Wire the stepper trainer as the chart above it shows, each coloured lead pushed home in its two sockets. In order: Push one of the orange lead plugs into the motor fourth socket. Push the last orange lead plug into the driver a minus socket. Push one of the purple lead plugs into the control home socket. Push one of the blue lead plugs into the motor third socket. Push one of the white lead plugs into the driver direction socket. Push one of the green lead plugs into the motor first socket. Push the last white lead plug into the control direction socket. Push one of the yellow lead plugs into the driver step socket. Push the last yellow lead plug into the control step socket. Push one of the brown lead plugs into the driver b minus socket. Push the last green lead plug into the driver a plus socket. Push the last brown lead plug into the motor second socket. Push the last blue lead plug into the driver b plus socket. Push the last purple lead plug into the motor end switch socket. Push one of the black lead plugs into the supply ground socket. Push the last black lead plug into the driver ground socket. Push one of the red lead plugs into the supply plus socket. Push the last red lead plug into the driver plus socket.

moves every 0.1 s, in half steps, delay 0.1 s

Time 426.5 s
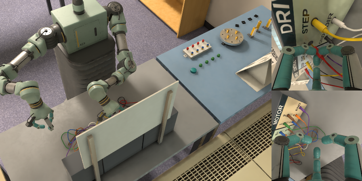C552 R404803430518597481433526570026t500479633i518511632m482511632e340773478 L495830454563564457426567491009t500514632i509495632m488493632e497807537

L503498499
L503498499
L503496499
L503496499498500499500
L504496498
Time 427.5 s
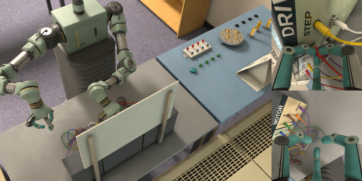C552 R404802430518597481433526570026t500479633i518511632m482511632e340773478 L496830452563564456426567491009t500514632i509495632m488493632e497806536

L504500501484508489500t500491493i497502497
L506498499479510488500t499490493i496503497m512511489
L507498497479512485500t499489492i495503497m513512487
L508496496479512485500t499488491i495503497m514513487
L506496495480510486500t499489492i496502498e516512511
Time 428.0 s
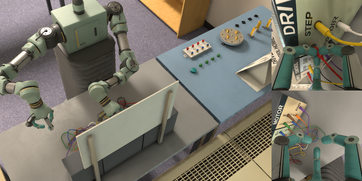C552 R404802431518597481433526570026t500479633i518511632m482511632e340773478 L497830451565551444432572486008t500514632i507497631m487493632e503810540

L506496495484508489500t499489492m514512487e509512508
L508494491e501510506
L510494490t499489492i498501500e497504501
L512494486e494502498
L512496486t499489492i500500501m514511488e492498497
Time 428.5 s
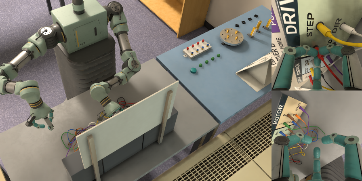C552 R404802431518597481434526570026t500479633i518511632m482511632e340773478 L497830450565543437435575484007t500514632i506497630m486494632e504813541

L511496488
Lt499488491i499501500m516511488
L507494493
Lt499488491i498502499m517511487
Lt499488491
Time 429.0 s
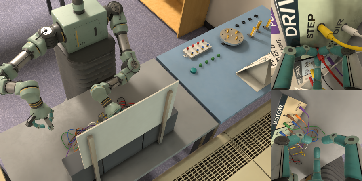C552 R404802431518597481433526570026t500479633i518511632m482511632e340773478 L498830449565542437435575484008t500514631i506497631m485495632e503813541

Lt499488491
Lt499488491
hold
L507494493
L508494491
Lt500489493i490505489m518507488
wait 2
Li493504495m518508488
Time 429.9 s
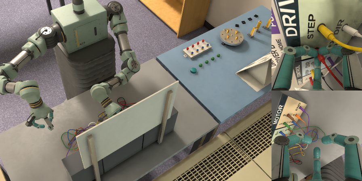C552 R404802431518597481434526570026t500479633i518511632m482511632e340773478 L499830448565542437436575484007t500514632i504498627m485494632e503813541

Li495503498m518509487
Li496502499
hold
Lt500491494i497502500m514507490
L502496501t500497498i499501500m505503497
L499496504t500501500i501500500m499500500
Lt500502500i502499500m498499500
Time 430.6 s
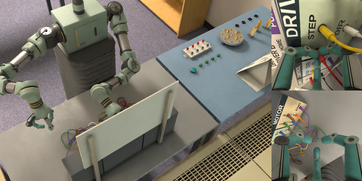C552 R404802431518597481433526570026t500479633i518511632m482511632e340773478 L499830448565542437436575483006t500514632i503498626m485494633e503813541

L498498506t500501500i501499500m500500501
L495498511t500501500i502499501m499500500
L491496516t500504500i507496502m496498500
L490496518t500505500i510494504m496497499
L490498518i509494504m497497499
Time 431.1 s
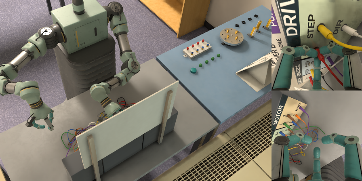C552 R404803430518597481433526570026t500479633i518511632m482511632e340773478 L498830450565542437436575483015t500517632i508496627m482492633e503814542

L490498518i507496504m501499500
L492498519m502500500
L494496515
Li501499501
L499496504i501499501m501500500
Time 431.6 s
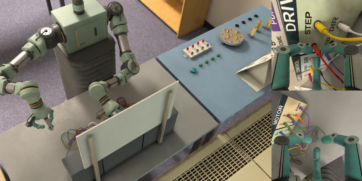C552 R404803430518597481434526570026t500479633i518511632m482511632e340773478 L496830453565542437436575483024t500520632i516491632m482490632e502817543

hold
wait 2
L504500501
L510504500
L514506497
L514506497
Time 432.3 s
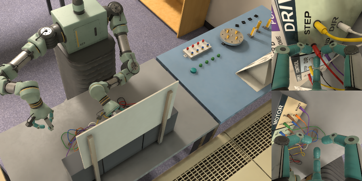C552 R404803430518597481433526570026t500479633i518511632m482511632e340773478 L496831452565542437436575483024t500520632i517490632m483490632e502817543

hold
hold
hold
Lt500496500i497502500m503502500
Li496502500m504502500
Lt500496500i496502500m504502500
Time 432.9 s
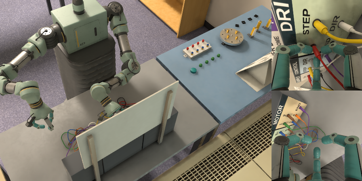C552 R404803430518597481433526570026t500479633i518511632m482511632e340773478 L498832452565542437436575483020t500518632i516491632m484491632e503817543

Lt500496500i496503500m504502500
Li496503500m504503500
Lt500497500i498501500m504503500
Lt500499499i497502498m503502498
Lt500495496i491505493m508504493
Lt500493494i488507490m511506490
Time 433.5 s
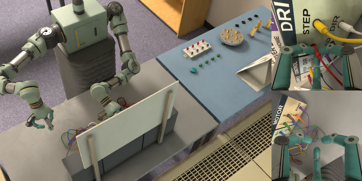C552 R404802431518597481434526570026t500479633i518511632m482511632e340773478 L498832452565542437436575483012t500514633i512493633m488493633e503817543

Lt500493495m510505492
Lt500493495i487507490m511506492
Lt500492495i486508489m512507491
Lt500491494i484509488m513508490
hold
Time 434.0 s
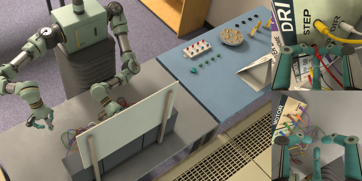C552 R404803430518597481433526570026t500479633i518511632m482511632e340773478 L498832451565542437436575483010t500513631i512493632m489494632e503816543

hold
L501500503
L503500499
L504500498
L507500497
L509500494
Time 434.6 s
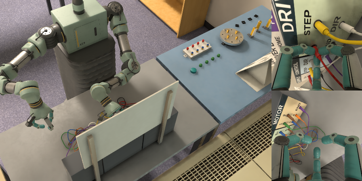C552 R404802431518597481434526570026t500479633i518511632m482511632e340773478 L498831451565542437436575483010t500513631i511494632m489494631e503816543

L510500492
hold
Li487508490m514506490
hold
L508502496499498502500
Le502488494
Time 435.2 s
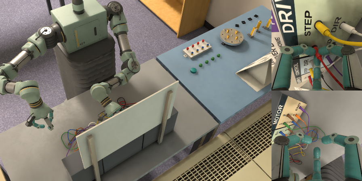C552 R404802431518597481434526570026t500479633i518511632m482511632e340773478 L498831451565542437436575483009t500513631i510494630m488495631e503816543

hold
hold
hold
L511500495
L512500494
Li488508492
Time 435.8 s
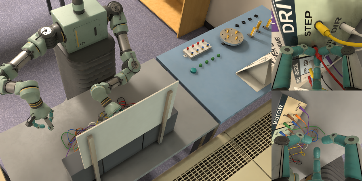C552 R404802431518597481434526570026t500479633i518511632m482511632e340773477 L498831450565541437436574482009t500513631i510494630m488495630e503815542

hold
hold
hold
L503498502t500495497i494504496m508503496
L499496504t500500499i499500500m501500500
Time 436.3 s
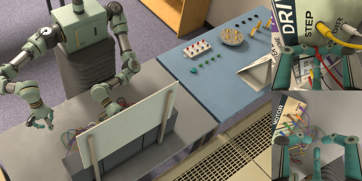C552 R404802431518597481433526570026t500479633i518511632m482511632e340773478 L499831450565541437436574482009t500513631i510494630m488494631e504814542

L498496506t500501500i501499500m499500500
L497496505t500503500i502499500m498499500
L496494509500500500500i502499500
L491490516t500500499i500500499m501501500
L480480532t500504501i505497501m496498500
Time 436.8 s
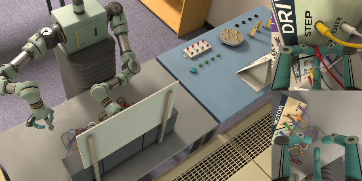C552 R404803430518597481433526570026t500479633i518511632m482511632e340773478 L498831451565542437436574483015t500517631i512493630m486493631e503816543

L469472549500502500500m495497500e481540516
L459466569501514506500t500504501i505497502m495497501
L461464585502526508500i503498501m498498501
L476462598501534513500i502499501
L492462604503538514500e560538558
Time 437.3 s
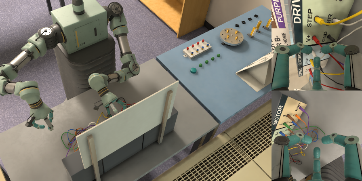C552 R404803430518597481434526570026t500479633i518511632m482511632e340773478 L490825463557545431431572490025t500521632i518490632m481490632e503824548

L509462606505540513500e572526562
L521462604508540513500e576516562
L526462603508540513500e578508563
L532464602508540513500e588494566
L537464601509540511500e611470572
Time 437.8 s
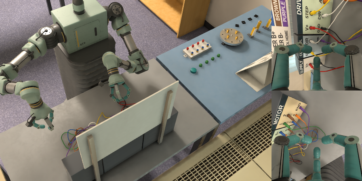C552 R404802431518597481433526570026t500479633i518511632m482511632e340773478 L492818486528552420425564515026t500521632i518490632m482490632e518831562

L544466598512542511500
L552468597512542511500
L556470595515542510500
L560470593513540509500e592456617
L562470589513540509500e575460620
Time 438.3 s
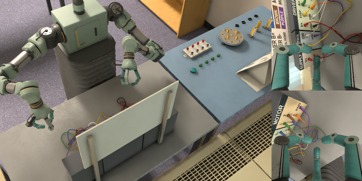C552 R404802431518597481433526570026t500479633i518511632m482511632e340773478 L503811509496561421430555546026t500521632i518490632m482490632e546821588

L563472588514542507500e562462621
L565470586514542507500e551458616
L567470585515542506500e543454610
L569472584515540506500e533454596
L575476578515540503500e525454580
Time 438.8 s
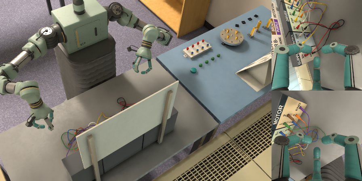C552 R404802431518597481434526570026t500479633i518511632m482511632e340773478 L515806526472568433445546570026t500521632i518490632m482490632e556814609

L580480570515540503500e521454565
L589486561516542501500e519452547
L592488554514540500500e517452529
L587492546514538497500
L577494536512532496500
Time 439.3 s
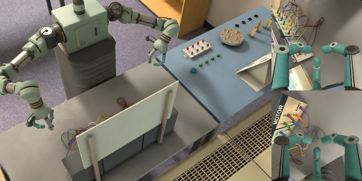C552 R404802431518597481434526570026t500479633i518511632m482511632e340773478 L534803541453574453469536588026t500521632i518490632m482490632e561803624

L549496524508522498500
L523498513
L504498505
hold
hold
hold
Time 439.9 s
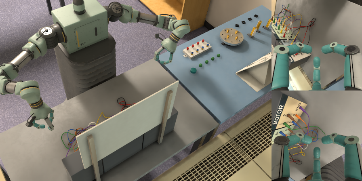C552 R404802431518597481433526570026t500479633i518511632m482511632e340773478 L542803545448577462481532593026t500521632i518490632m482490632e563797625

hold
L498500499
hold
hold
hold
hold
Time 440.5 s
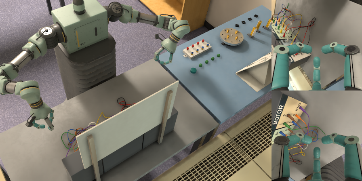C552 R404802431518597481433526570026t500479633i518511632m482511632e340773478 L542803544448577462481532593026t500521632i518490632m482490632e563797624

hold
hold
hold
hold
hold
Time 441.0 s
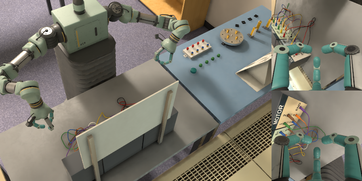C552 R404802431518597481433526570026t500479633i518511632m482511632e340773478 L542803544448577462481532593026t500521632i518490632m482490632e563797624

done
